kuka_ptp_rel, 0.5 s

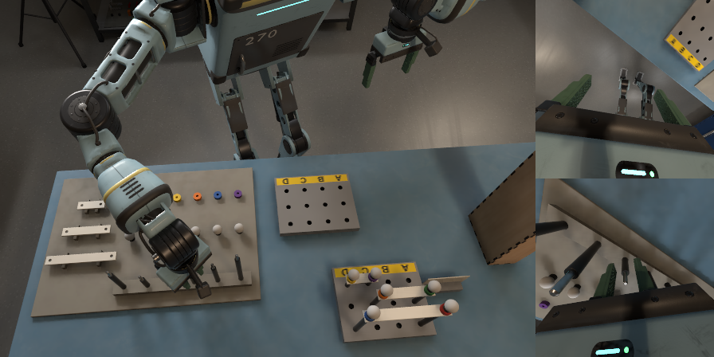R joints 102 55 -89 72 85 -78 -7, 565 -447 55, 0 -1 -100, 41 -91 1, 32. L joints 121 47 -78 130 -77 100 -95, 367 175 262, 0 0 -100, 0 -100 0, 110. Torso joints 412. Base. Camera 881 -406 923, -47 23 -85, 44 90 0

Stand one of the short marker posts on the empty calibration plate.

R: PTP_REL {A1 -0.02, A2 0.11, A3 -0.13, A4 0.47, A5 -0.50, A6 0.22, A7 0.49}
R: GRIP(0.0)
